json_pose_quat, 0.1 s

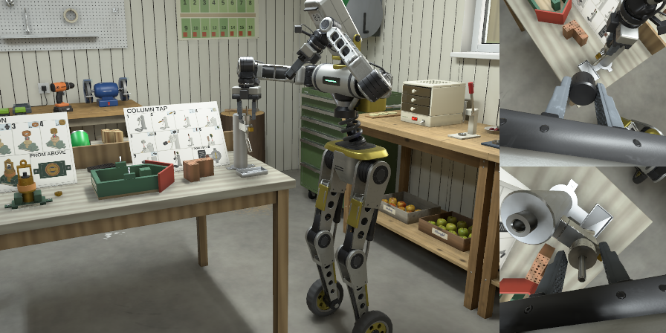R 444 -114 236, 0 0 -100, -73 68 0, 46. L 369 106 426, 45 -49 -75, -74 -67 0, 33. Base. Camera 1347 1675 580, -44 -86 -27, -89 46 -1
{"right": {"position": [0.444, -0.114, 0.236], "rotation": [0.002, -0.399, 0.917, -0.001], "gripper": 0.046}, "left": {"position": [0.369, 0.106, 0.426], "rotation": [0.144, 0.854, -0.378, 0.325], "gripper": 0.033}, "base": [0.000, 0.000, 0.000]}

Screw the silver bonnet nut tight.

{"right": {"rotation": [0.002, -0.398, 0.917, -0.001], "gripper": 0.006}, "left": {"gripper": 0.024}}
